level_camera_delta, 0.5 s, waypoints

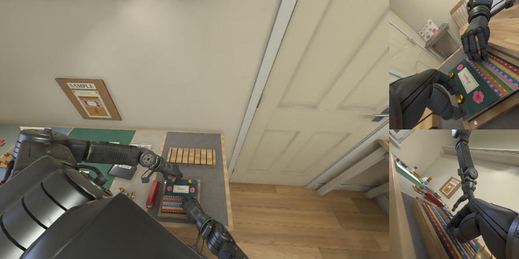R -52 700 214, -43 76 48, -51 -65 57, 0, tips 8 34 102, 17 38 104, 3 41 106, -10 51 101, -23 40 92. L -102 680 324, 0 100 0, -100 0 -2, 34, tips 11 -11 105, 20 -58 105, 5 -58 105, -8 -33 56, -17 -33 50. Base. Head 33 46. Camera 740, 0 72 69, 100 0 0

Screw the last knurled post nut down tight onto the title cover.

R499502501500500500500t500498501i500499499m500496498r500499500l500500500 L499510501500504500482t501489500i500502500m500502500r499500500l499500500 B500500500
